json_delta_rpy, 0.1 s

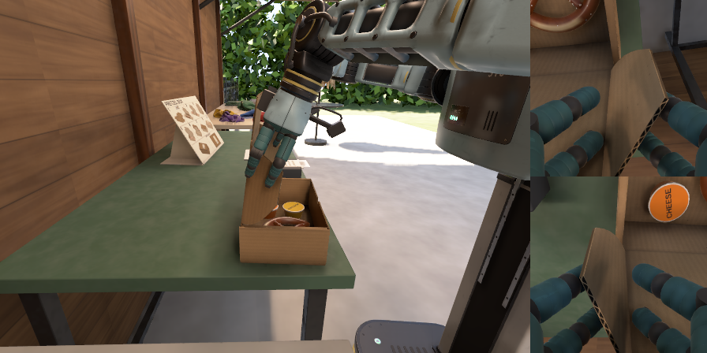R 542 -125 979, 38 3 -93, -10 100 -1, 22, tips 19 -21 131, 19 17 130, -19 18 131, -19 -17 131. L 541 143 980, 38 -2 -93, 8 100 1, 28, tips 18 23 132, 19 -21 131, -19 -19 131, -19 20 132. Base. Camera 512 556 1122, 6 -93 -35, -100 -7 1

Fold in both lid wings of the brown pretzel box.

{"right": {"position": {"x": -2.4, "y": 3.4, "z": -1.1}, "rotation": {"roll": 0.4, "pitch": -1.6, "yaw": -1.6}, "grip": 0.21}, "left": {"position": {"x": -2.5, "y": -3.1, "z": -1.2}, "rotation": {"roll": -0.5, "pitch": -1.1, "yaw": 1.5}, "grip": 0.10, "thumb": {"thumb_x": 0.0, "thumb_y": -1.6, "thumb_z": -0.7}}}
